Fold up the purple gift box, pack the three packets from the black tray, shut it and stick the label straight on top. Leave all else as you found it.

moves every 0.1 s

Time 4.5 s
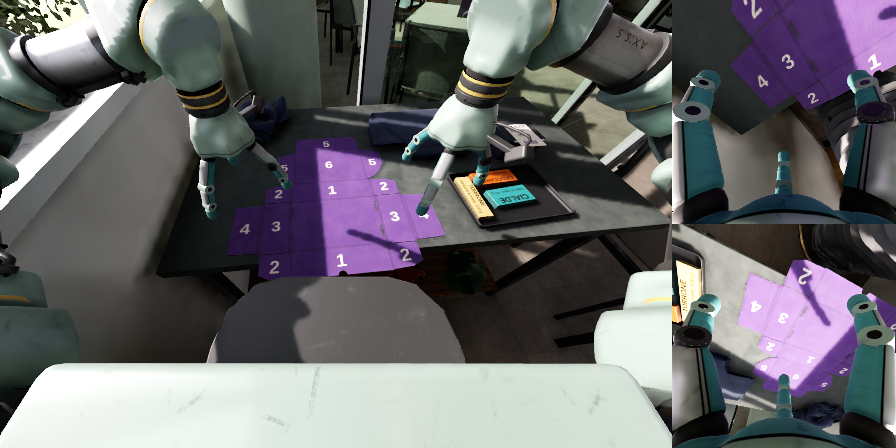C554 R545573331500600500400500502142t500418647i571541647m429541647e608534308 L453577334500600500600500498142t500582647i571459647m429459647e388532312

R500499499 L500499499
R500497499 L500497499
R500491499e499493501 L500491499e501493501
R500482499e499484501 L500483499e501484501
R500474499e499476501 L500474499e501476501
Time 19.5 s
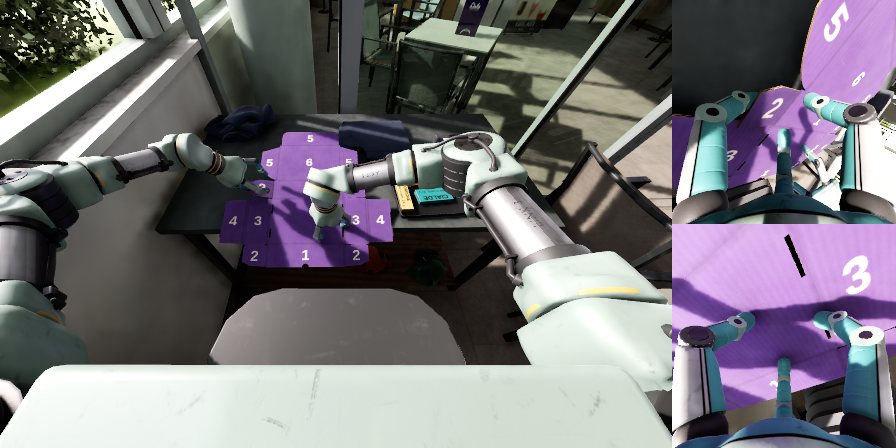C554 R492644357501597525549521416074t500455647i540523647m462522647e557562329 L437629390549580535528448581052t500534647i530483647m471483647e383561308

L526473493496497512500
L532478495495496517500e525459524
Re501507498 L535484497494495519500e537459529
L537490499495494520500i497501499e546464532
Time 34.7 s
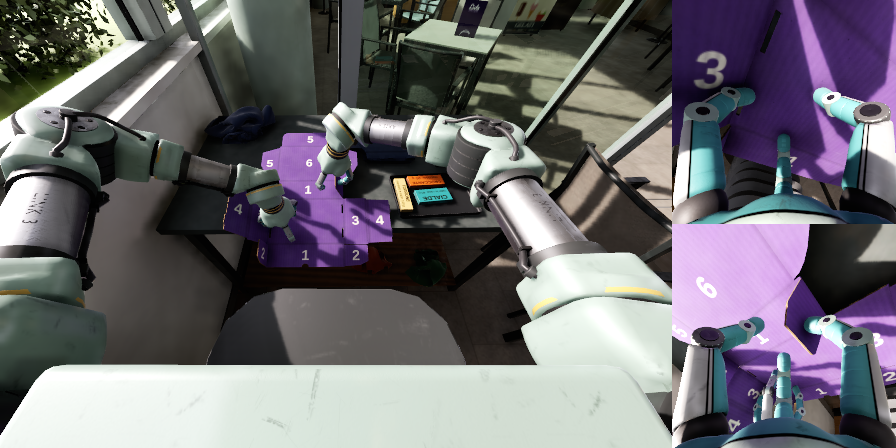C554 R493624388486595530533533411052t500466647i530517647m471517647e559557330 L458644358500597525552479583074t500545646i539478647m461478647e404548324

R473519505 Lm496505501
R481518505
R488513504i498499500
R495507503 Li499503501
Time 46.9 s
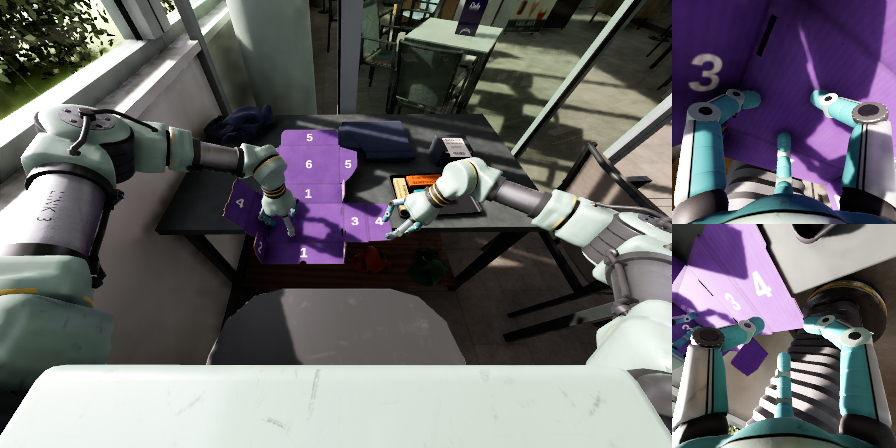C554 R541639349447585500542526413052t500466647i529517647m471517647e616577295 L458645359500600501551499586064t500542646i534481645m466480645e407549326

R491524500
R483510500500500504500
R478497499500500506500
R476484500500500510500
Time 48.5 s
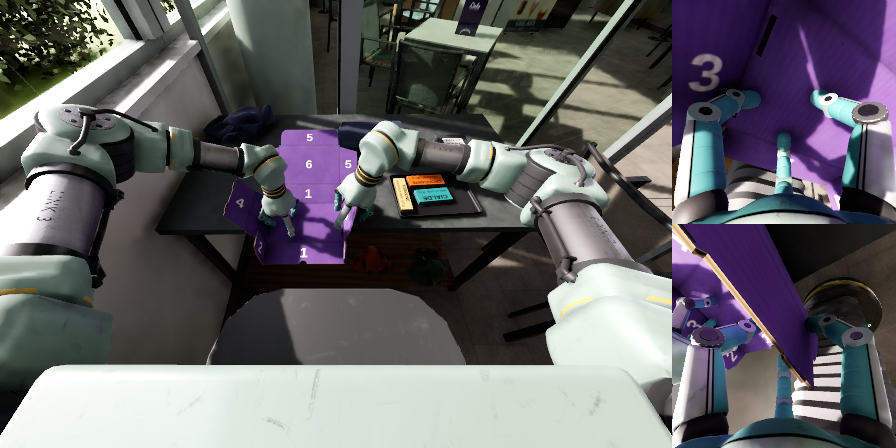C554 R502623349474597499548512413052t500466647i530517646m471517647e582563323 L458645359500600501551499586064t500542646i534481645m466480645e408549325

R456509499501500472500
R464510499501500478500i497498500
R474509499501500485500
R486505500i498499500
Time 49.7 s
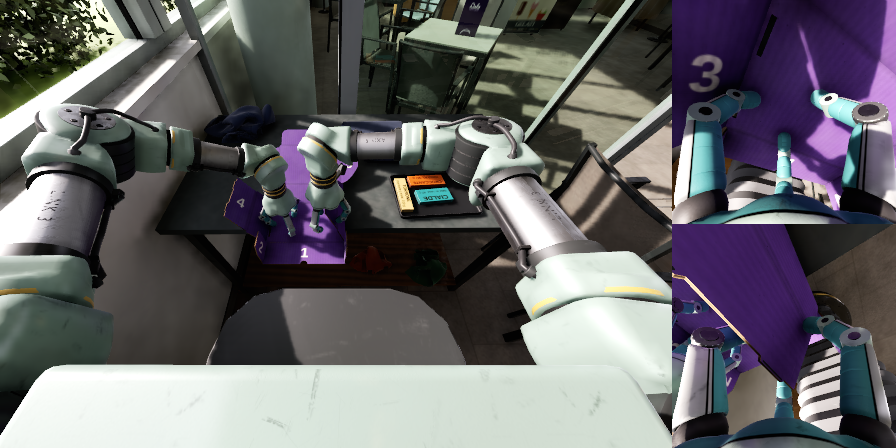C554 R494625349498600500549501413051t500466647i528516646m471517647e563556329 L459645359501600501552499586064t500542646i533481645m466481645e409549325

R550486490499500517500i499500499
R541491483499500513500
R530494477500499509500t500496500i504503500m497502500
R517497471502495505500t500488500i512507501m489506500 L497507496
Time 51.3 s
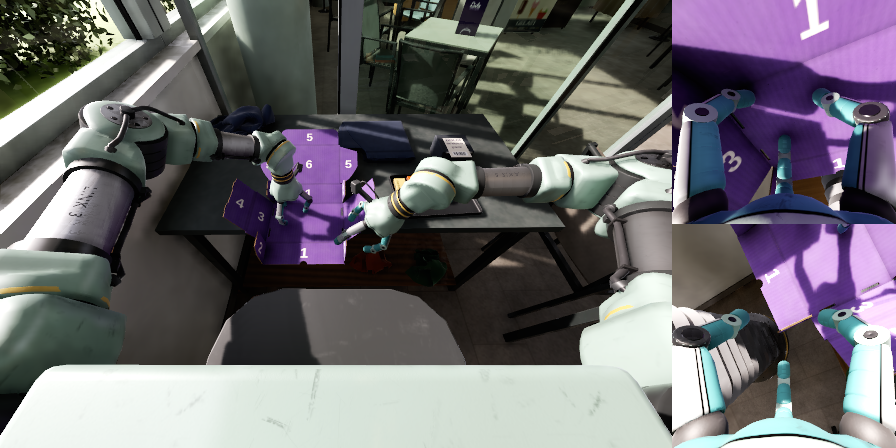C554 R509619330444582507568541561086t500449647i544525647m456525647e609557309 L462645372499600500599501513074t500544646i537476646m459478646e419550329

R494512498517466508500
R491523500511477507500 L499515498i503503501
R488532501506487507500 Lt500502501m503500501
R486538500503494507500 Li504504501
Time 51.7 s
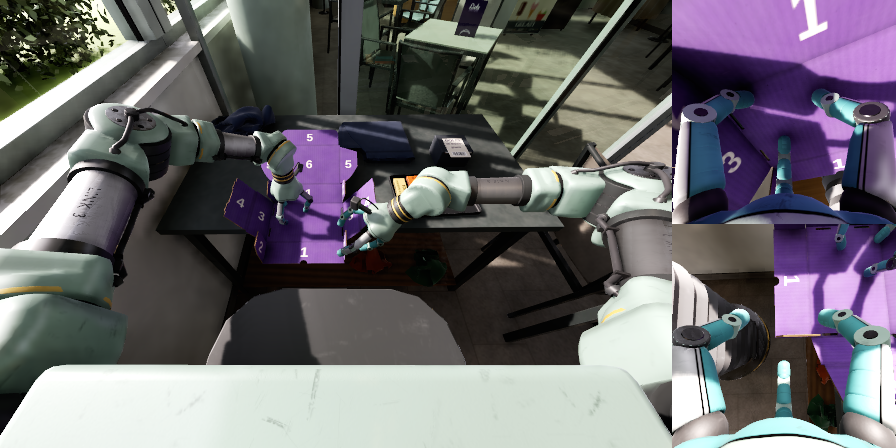C554 R506626330435576501540533585086t500449647i544525647m456525647e609563309 L462645373500600500599500513074t500543646i537475646m459477646e419551330

R485541500501498507500 Lt500503501
R485540500500500506500e488531500 Li504505502m504500502
R483536500500501505500 Li505505502
R480525500500500504500 Lt500504501i505506502
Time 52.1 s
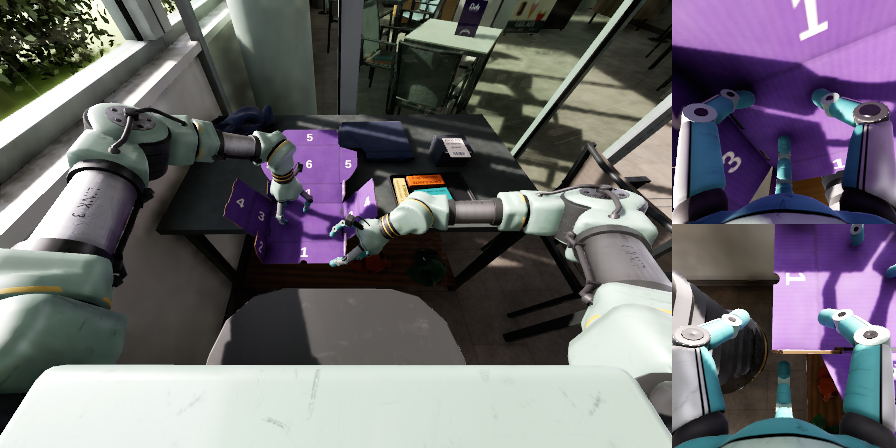C554 R501639330429571500536536586086t500449647i544525647m456525647e605574309 L462645373499600500599500513074t500544646i537475646m460477646e419550330

R477514500 Li506506502m504500502
R477501500500500501500 Lm505500502
R481492500
R488483500499502499500 Lt500504501i507506501
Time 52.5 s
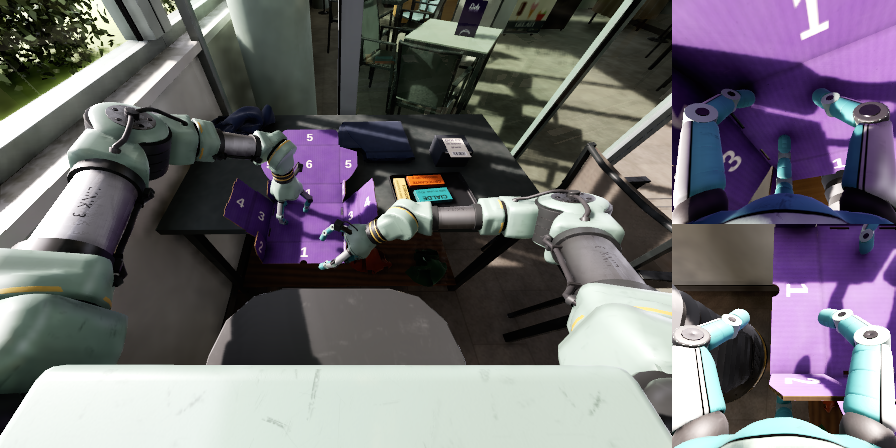C554 R493642330428569500535536586086t500449647i544525647m456525647e599578311 L462644373499600500599501514074t500544646i537476646m460478647e420550330

R493477502499503498500 Li507506501
R495475506497506497500 Li507507501
R494475509495508495500 Lm505500501
R492478513493512493500m505497500 Lt500505501i505504501m506500501
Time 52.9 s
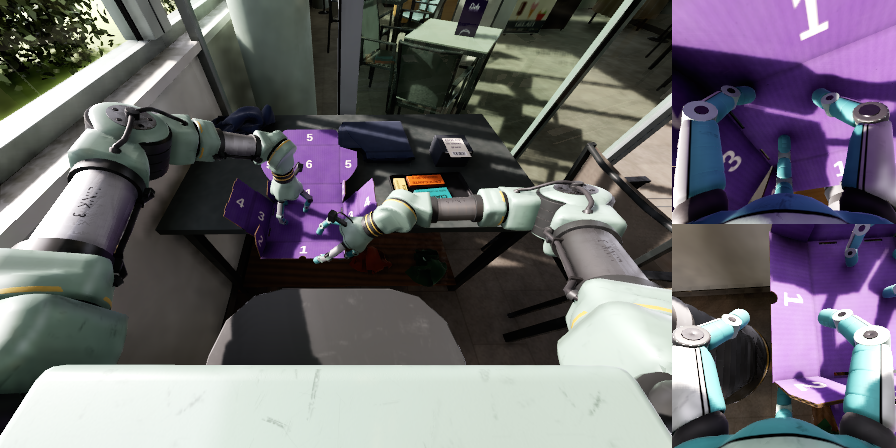C554 R491635331430571502541538583091t500449647i544525647m450529647e598575313 L462644373499600500599501513074t500544646i541479646m460477647e419550330

R491480516491516491500m508496500
R489484519489520490500m510494500
R489487522488523490500m512493500 Lt500506502i502502502
R489491523487526490500m513492500
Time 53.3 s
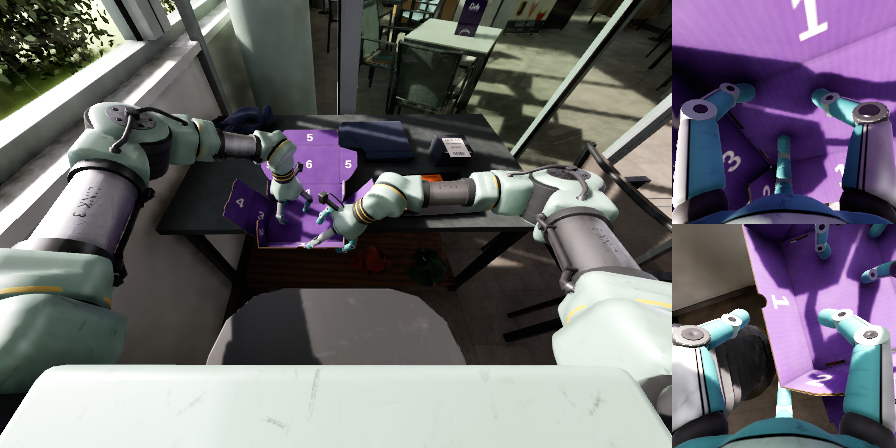C554 R489630338439579507562542566092t500449647i544525647m449530646e592570318 L462644373499600500599501513076t500544647i543481647m460476647e419550330

R490494524486529491500m513491500 Lt500506501i500501501m507501500
R491497524484531491500m514491500 Li500501501m506502500
R492500524483533491500m512492500 Li499500501m505503501
R495503522483533489500 Lm505503501
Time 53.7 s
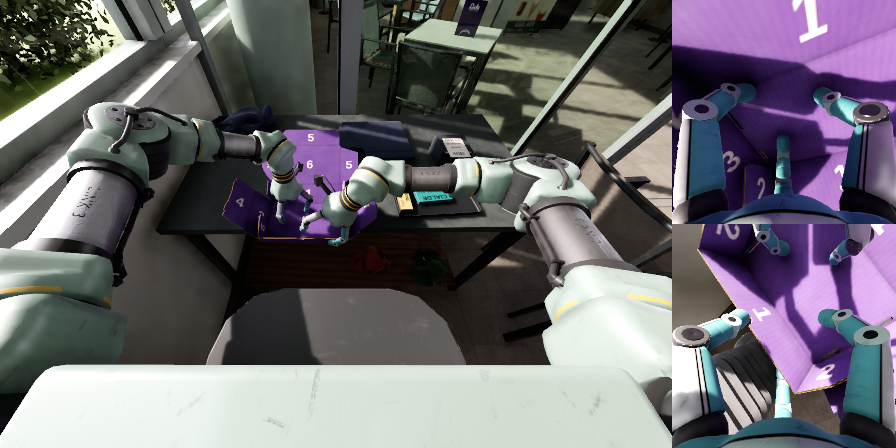C554 R487629346451587511585544530087t500449647i544525647m454524646e583568323 L462644373499600501599500513076t500546647i542481647m461476647e419550330

R497506519483532487500m511496500
R499508517483530484500 Li498499501
R499510514483529482500m511497500 Li498498501
R500512513482528481500 Li497498501
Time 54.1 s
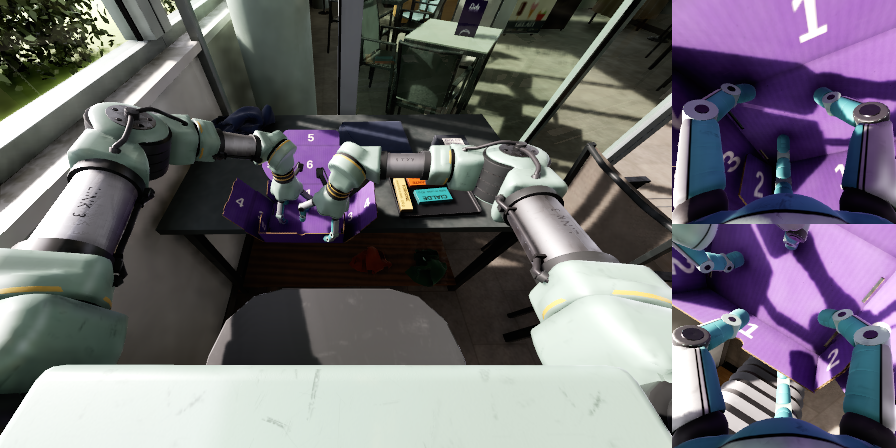C554 R487632351471595506595530487086t500449647i544525647m456525647e570565327 L462644373499600500599501512076t500546647i542481647m461476647e419550330

R500515511481527480500 Li497497501
R500519510481524480500m508496499 Lt500503500i496497500m506503500
R500522508482519481500 Li496496500
R500522506486512486500 Li495496500m506504500
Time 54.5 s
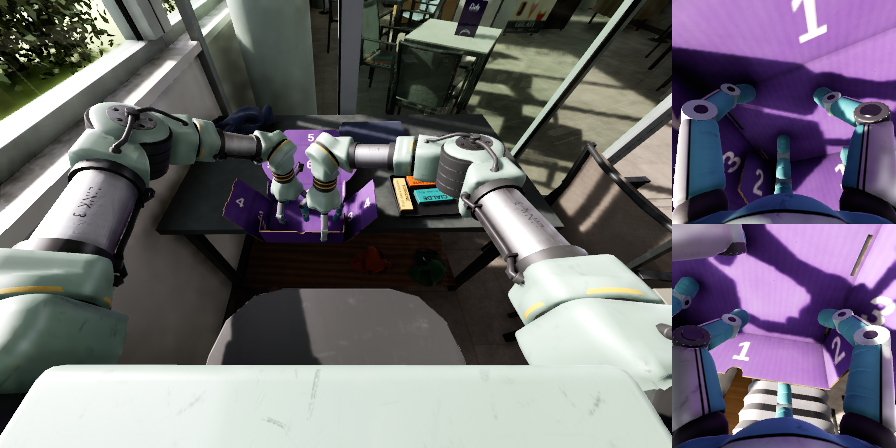C554 R488638353493599488590501455086t500448647i544525647m457526646e553563330 L462644373499600500599501512076t500546646i542480646m461476646e420550330

R501522504492507491500 Li495495501
R501520502m508495500 Li494495501m506504501
R502518502m507495500 Lt500502501i494494501
R502513502m506495500 Li493494501
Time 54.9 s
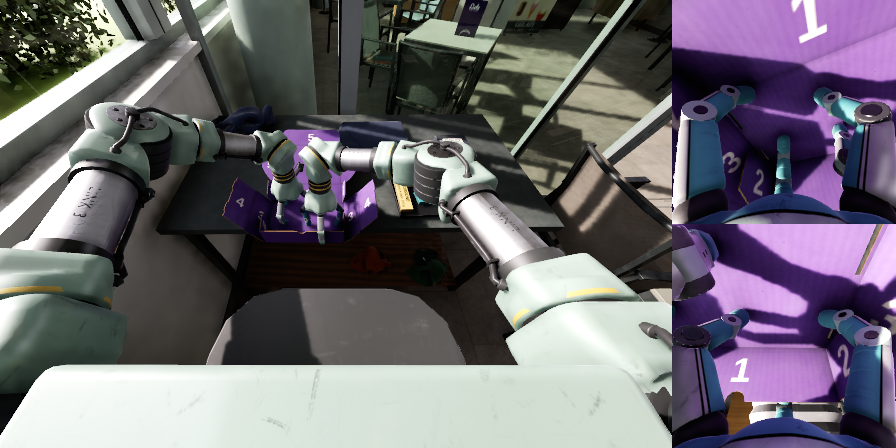C554 R488643354500598481586491450086t500449647i543526646m457526646e545566329 L462645373499600500599500512075t500546646i540479646m460477646e420551330

Li494495501m506504501
Lm506505501
Ri502499501m506495500
R503511501498500500500i502498501m505494500 Li497497501
Lt500501500i498498501m506505501
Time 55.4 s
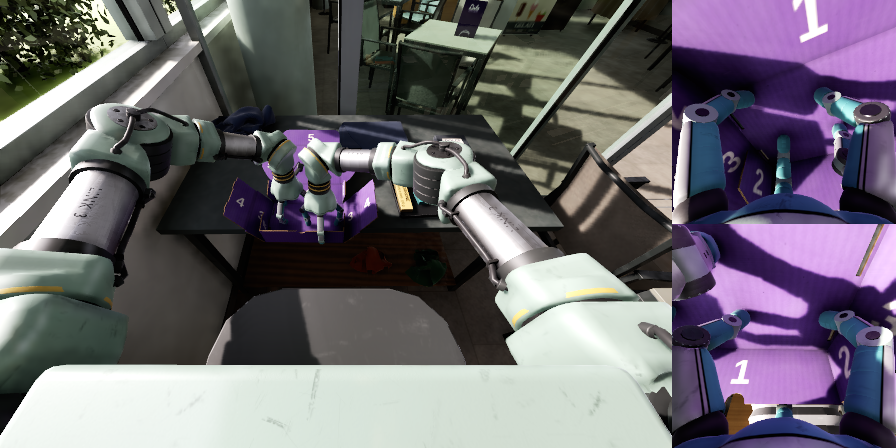C554 R488644354500598483586491450085t500449646i543527646m457526646e545566330 L462644374500600500599500512075t500546647i537475646m461477646e420551331

Ri503498502
Ri503497502 L499512497i499500501
Rt500499501m505495501 L499494497t500500501
Rm504495501 L499473499500501499500i500501501
Rt500498501i504496502 L497452504501504499500t500499500i500501501
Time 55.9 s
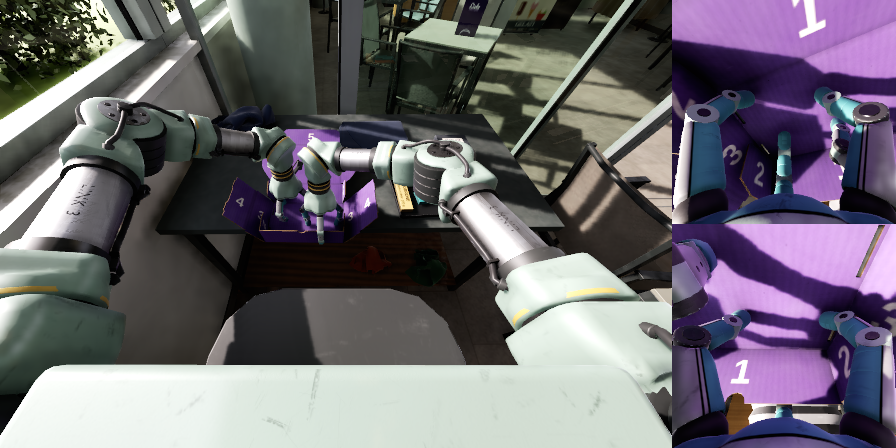C554 R487643353500598482586491451085t500450647i543528646m456526647e545566329 L462640372500600500599500511070t500547647i537475647m466481647e419548329

L494439511501508499500t500498500i502502500m497498500
Ri505495502m505495500 L490438517500513500500t500499499m495496499
L486442525499517499500
Rt500498500i506495501 L486450528498514494500i501501499
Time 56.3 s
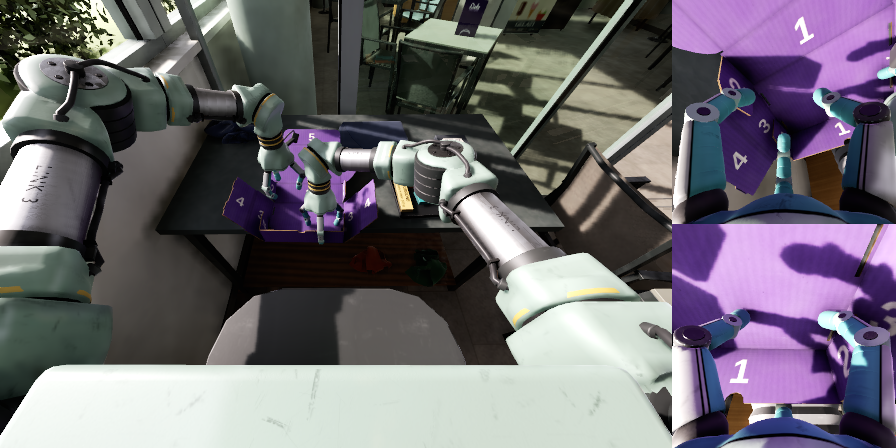C554 R488643354500598483586491450085t500449647i543527646m456525647e545566329 L458618379501600500600499495073t500545646i538477647m462478646e417536328

Rt500498500m504496499 L488461527497508488500
L491476522494496481500
Ri507495502m504497499 L495488518492486475500
L497497515490478470500
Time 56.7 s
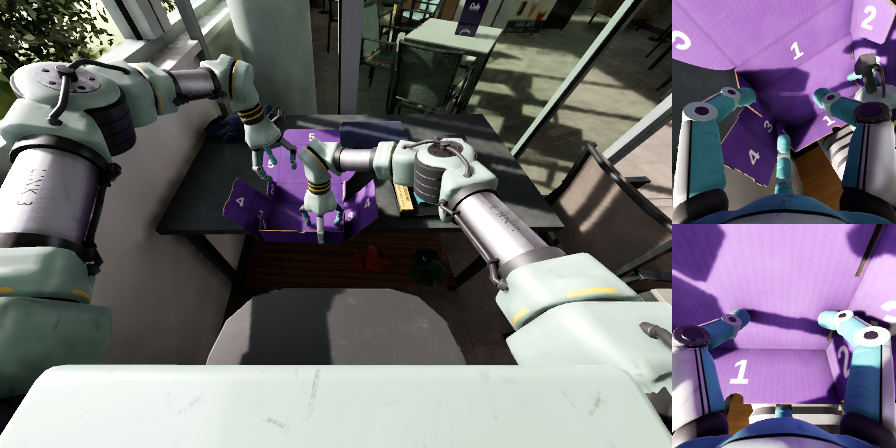C554 R488643354500599483586491450085t500449647i543527646m456525646e545566329 L456610387525597494597475502074t500545646i539478646m461478646e415537327

L498501514490474468500
Ri508494502 L499503513489473467500
Rm504497500 L500504512488472466500
L500505512488473466500
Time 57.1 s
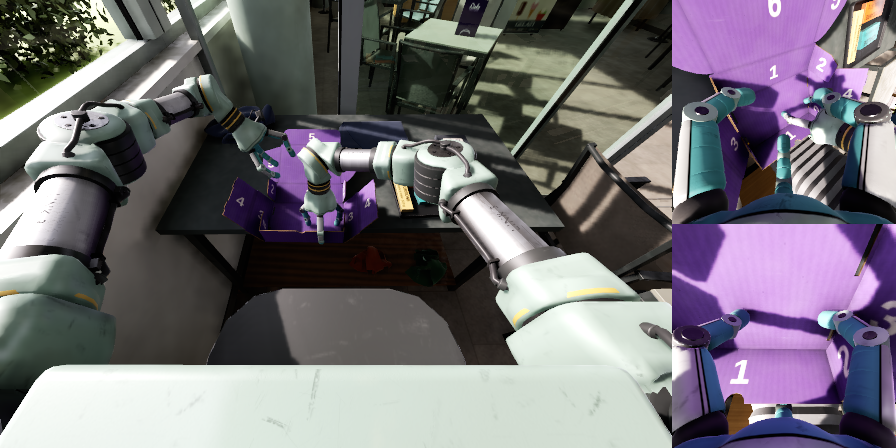C554 R488643353501599483586491450085t500449647i543526647m456525646e545566329 L457610392563577496573442538074t500545646i539478646m461478646e409551326

Ri509494501m503497500 L500506512489474468500
L501512511491477473500
L502517510493482479500
Ri510493501m503498500 L502520508496489487500
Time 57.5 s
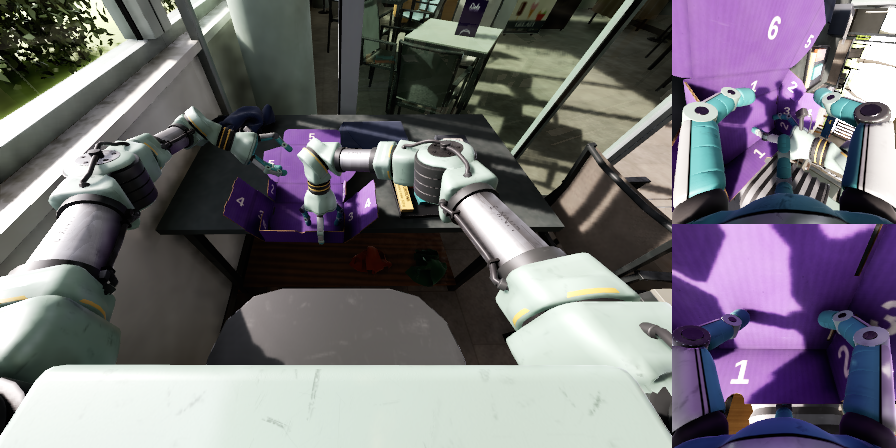C554 R488643354501599483586491450086t500449647i543526647m456525646e546566329 L458614396584553508539430560074t500545646i539478646m461478646e406565323

Rt500497501 L502519506
L503519505500499498500
L503518504
Rt500497500i511493500 L503517500
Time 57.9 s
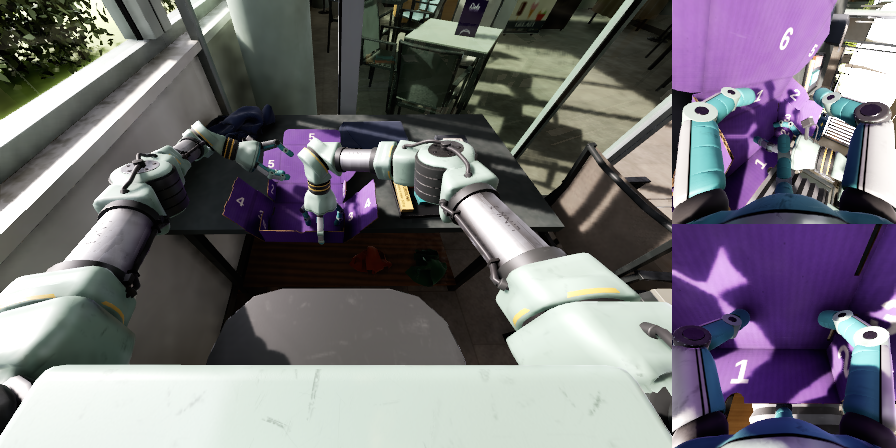C554 R488643354500599483586491450086t500449647i543526647m456525647e546566329 L458621398586550509535429562074t500545646i539478646m461478646e416571325

L502514494500499500500
L500512488500500500500
Rm502498500 L498507482502501498500
Ri512493501 L498502478505504497500
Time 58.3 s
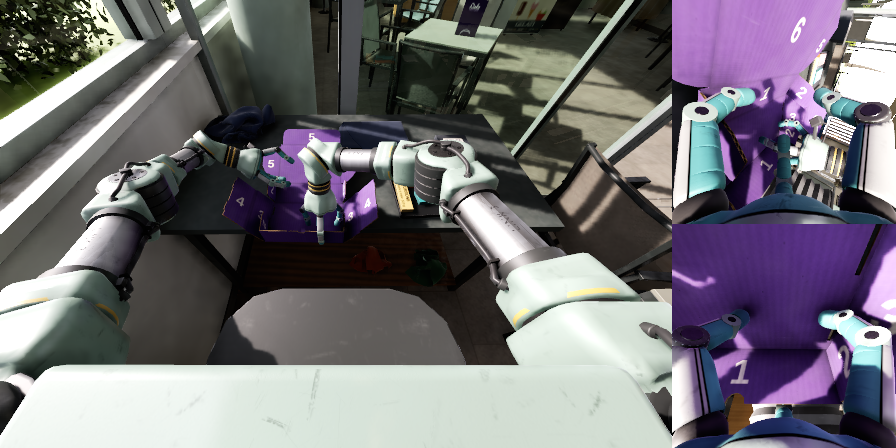C554 R488643353500599483586491449086t500449646i544526646m456525647e546566329 L458625394587549510534428560074t500545646i539478646m461478646e410574323

L497497475509507495500
L496494474512510494500
L495495473514513493500
Ri512493501 L494496472514514493500
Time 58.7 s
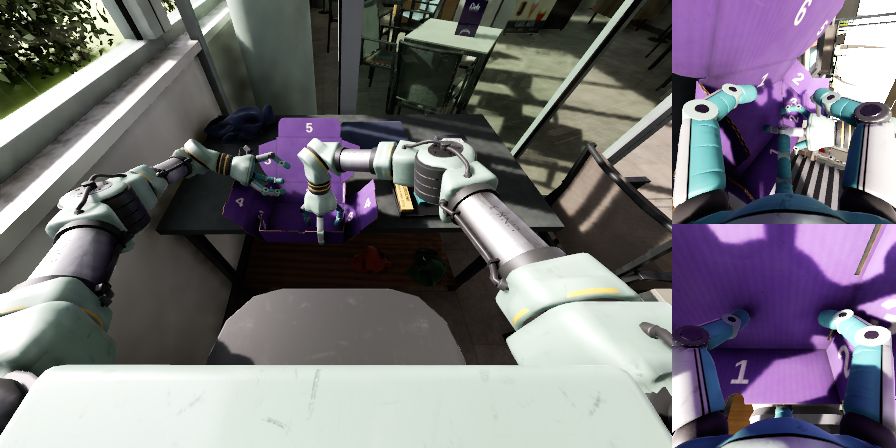C554 R488643353500598483586491449086t500449646i544526646m456525647e546566329 L456623386591542505535417543074t500545646i541482646m461478646e398575316

Rt500498501 L494498472514514493500i498495500e488505491
L493500472514513494500
Ri513493501 L494504472514513495500i498494500
L494507472513512495500i497493501
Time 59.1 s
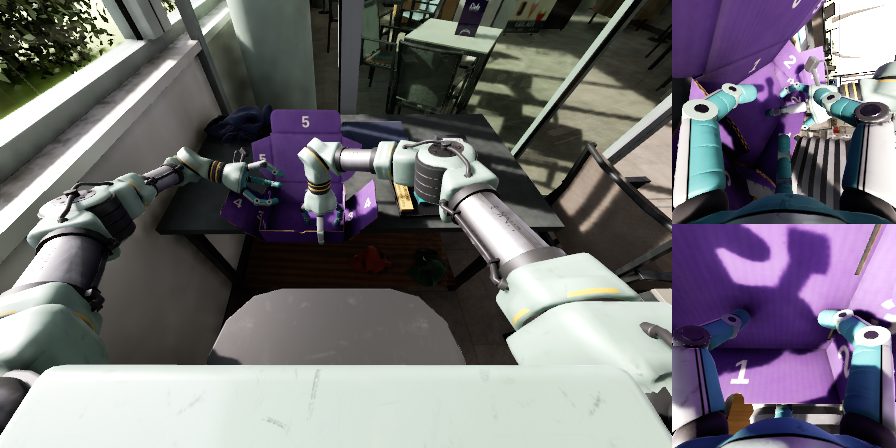C554 R488643354500599483586491449086t500449647i544526646m456525647e546566329 L453622376594535498535409521074t500545646i541482646m461478646e393576312

L495510472513509494500
Rm501498500 L496512472513506493500i497492501
L497515474512502491500i497491500
Rm501499500 L497515477509500489500i498490500
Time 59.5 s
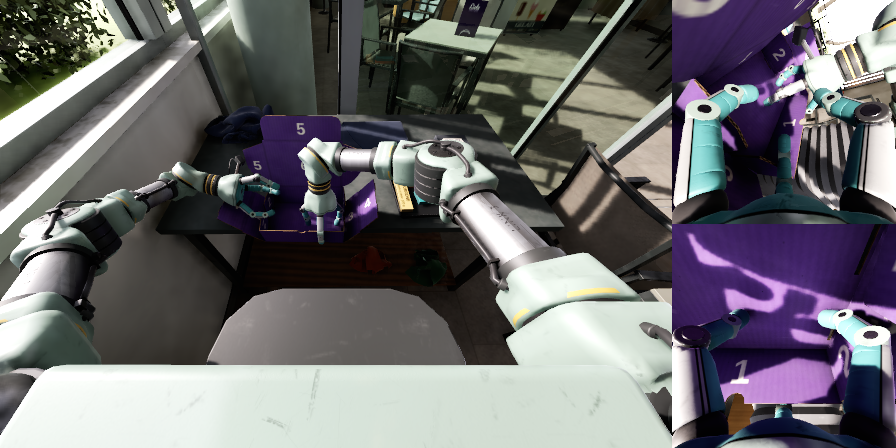C554 R488643354500599483586491449086t500449647i544526646m456525647e546566329 L452623368596527497527404502072t500545646i539482647m462481646e387580306

L498514484505499491500i498489500
Rt500498500i514493500 L499513489i498488500m498494501
Li497488500m495492501
Li496488499m494487501
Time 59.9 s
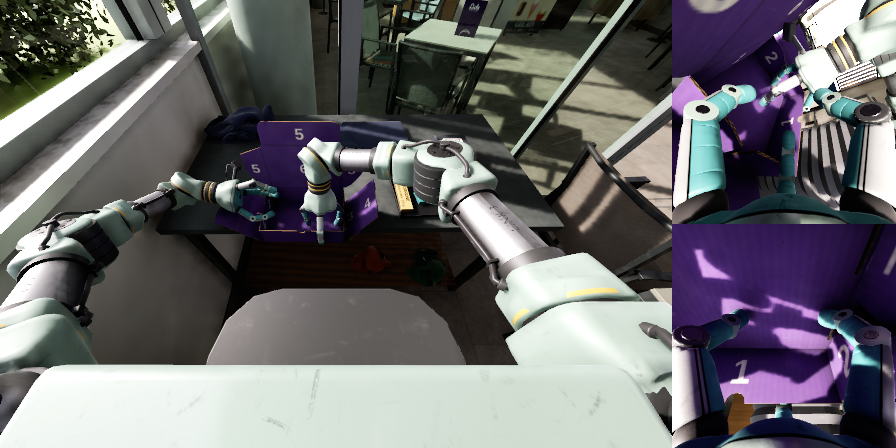C554 R488643354500598483586491449086t500448647i544526646m456525647e545566329 L451624365598521498521402497069t500545646i541480647m465488646e384583303

Ri514493501 Li495487499m493485501
Lm493484501
L500513496i495487499m492482500
Rm501499501 Lm490484500
